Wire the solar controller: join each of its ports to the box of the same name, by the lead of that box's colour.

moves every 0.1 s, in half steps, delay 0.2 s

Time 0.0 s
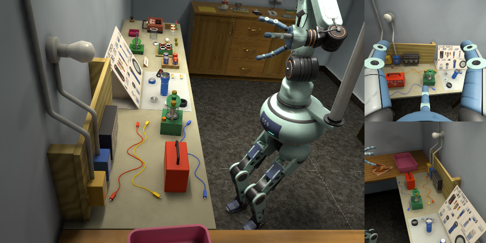C536 R583590511401511507511543590142t500418647i571541647m429541647e643550586

hold
B505501501
B517505503
B532510506
B544513508
B552515509
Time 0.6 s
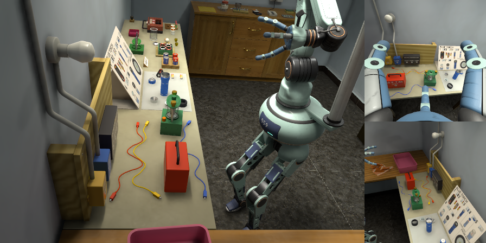C536 R581589508401511507511543589142t500418647i571541647m429541647e641550584

B551515509
B544513508
B531510506
B515505503
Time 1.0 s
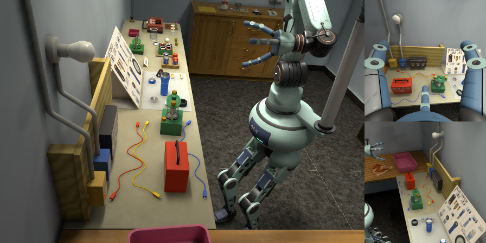C536 R564590490401511504508543590142t500418647i571541647m429541647e624550570

hold
hold
hold
hold
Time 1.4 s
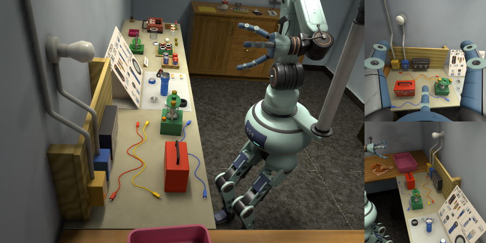C536 R561590486401511503508543590142t500418647i571541647m429541647e617550563

hold
hold
hold
R480508501501496496500t500508500i493496500m507496500
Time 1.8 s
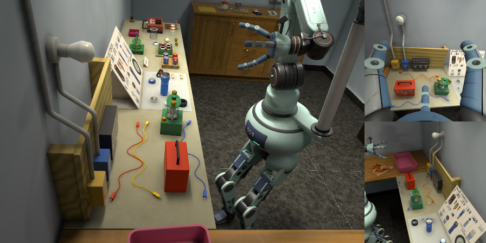C536 R561590486401511503508543590142t500418647i571541647m429541647e618550564

R455520501499492492500t500512500i490494500m510494500
R435532501498490488500t500511500i490495500m510495500
R423540497499486482500t500508499i491495499m509495499
R417550490502482478500t500506500i491495500m509495500
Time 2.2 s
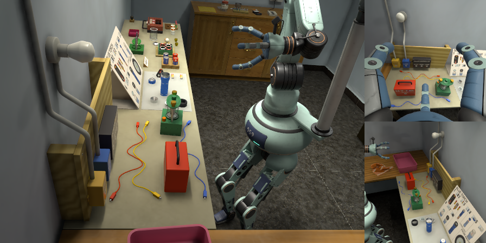C536 R554592486401515500506543590128t500428647i562536647m438536647e621550565

R416558482500478476500t500505500i491494500m509494500
R421564477500478474500t500506500i490494500m510494500
R424566471501476472500t500507500i490494500m510494500
R426570467501476470500t500508500i490494500m510494500
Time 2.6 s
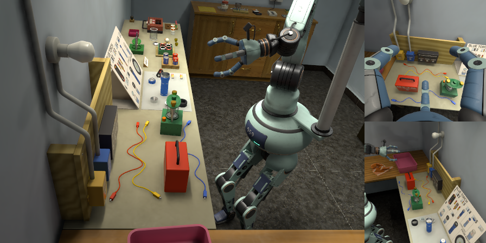C536 R539602483405528489502542591109t500435647i553531647m447531647e634548560

R430570468499476469500t500508500i490494500m510494500
R433572466499474469500t500508500i490494500m510494500
R435570467499474471500t500508500i489494500m511494500
R437570465499474471500t500508500i489494500m511494500
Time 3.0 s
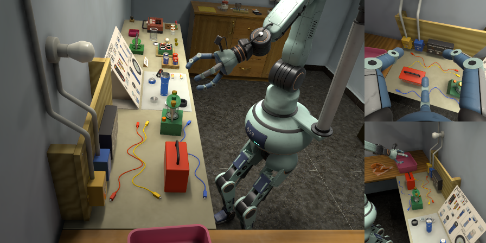C536 R521619475418549473494541591081t500446647i539523647m461522647e632545543

R439572467499474469500t500511500i489494500m511494500
R441574468499474471500t500512500i489494500m511494500
R440572470498474473500t500512500i490494500m510494500
R440572470498474473500t500512500i495497500m505497500
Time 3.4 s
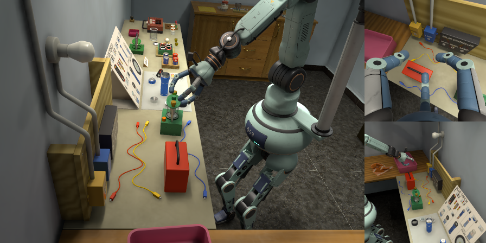C536 R508636468437566459487543589053t500458647i527515647m473515647e615546529

R444574472496474473500t500513500i496498500m504498500
R446576473496474473500t500507500i498499499m502499499
R446578473496474473500t500505498i491495496m509495496
R450580473496474475500t500504500i499500500m501500500
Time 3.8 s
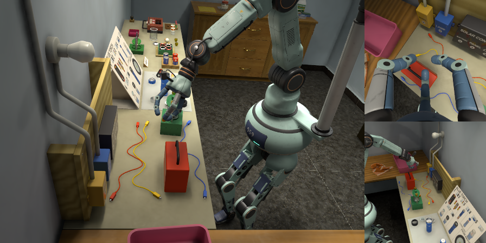C536 R496652461461576448479548585032t500473647i519511647m481511647e591554520

R454584474494474475500t500505498i495497498m505497498
R458586475494474475500t500510496i490494495m510494495
R464590476494474475500t500501501i503502501m497502501
R476596476494476475500
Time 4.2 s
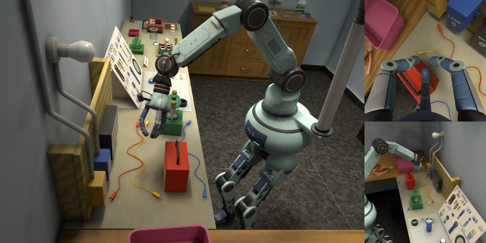C536 R487670455487580441473555579020t500479645i514508645m486508645e567571515

R488598478494476475500
R499590480495480479500
R507580483495484481500
R510560488496488487500
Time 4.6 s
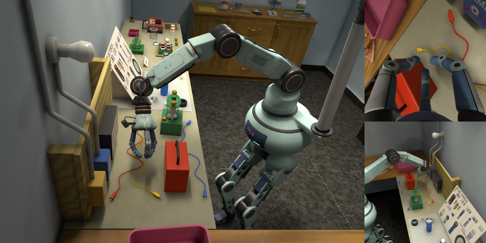C536 R483691450514577438470563572025t500479647i517510646m483510646e549597511

R507542493497492491500
R505520497
hold
hold
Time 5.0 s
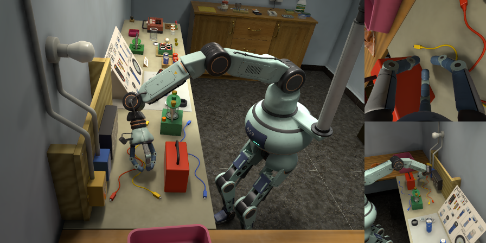C536 R485703448526574439470567568026t500479647i518511646m482511646e542615509

hold
R507502485500498500500
R514502468498494500500
R519502461498494500500
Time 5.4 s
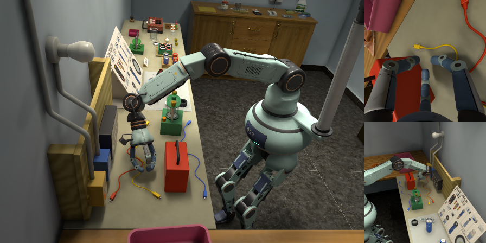C536 R485703447526574439470567568026t500479647i518511646m482511646e542616509

R521502461498492498500
R519504461498492498500
R519506459498490500500
R519510461498488500500
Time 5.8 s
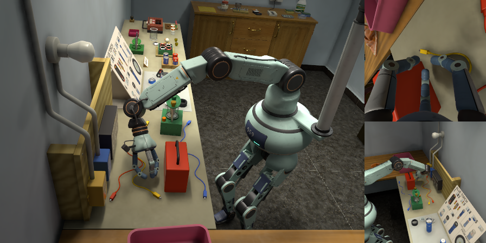C536 R490703439531573439467568566026t500479647i518511646m482511646e543618505

R518514463498484498500
R513526472498488498500
R510534479498492500500
R506536489
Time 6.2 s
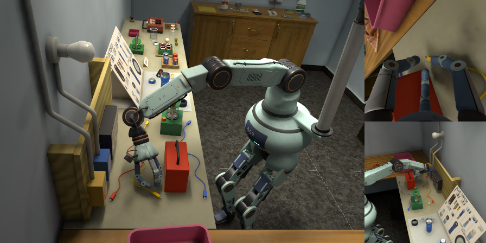C536 R494706431537572442462569562026t500479647i518511646m482511646e544625500

R501532496
R500524500
R500516500
R500510500
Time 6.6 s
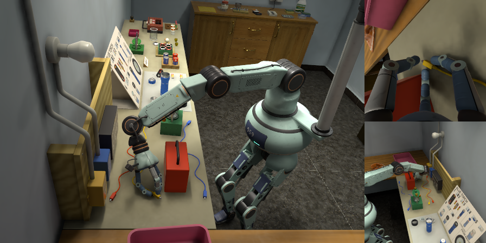C536 R495713429539572442460569560026t500479647i518511646m482511646e543633498

R500508500
hold
hold
Ri501501501
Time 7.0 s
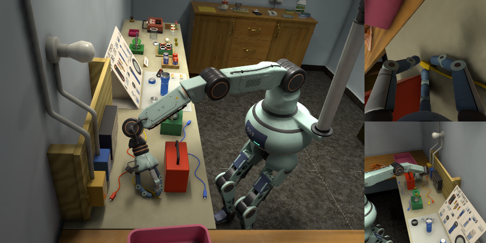C536 R495715429538572442460569560026t500479647i518510646m482510646e543635498

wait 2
R500504502i501502501m499501501
R502506502498498500500t500502499i500501500m500501500
R502508502t500505498i495498498m505498498
R502508500t500508497i491496496m509496496
R500508500t500511496i486494494m513494494
Rt500512494i485493492m515493492
